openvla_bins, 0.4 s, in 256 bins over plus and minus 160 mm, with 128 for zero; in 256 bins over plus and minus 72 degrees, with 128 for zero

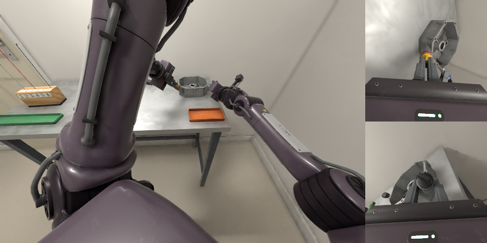R 154 -187 662, -23 -48 85, 81 40 44, 29. L -42 -183 609, 45 13 88, 49 -86 -12, 4. Camera 387, 0 -72 -69

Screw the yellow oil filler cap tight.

128 128 128 128 128 128 2 128 128 128 163 139 198 1
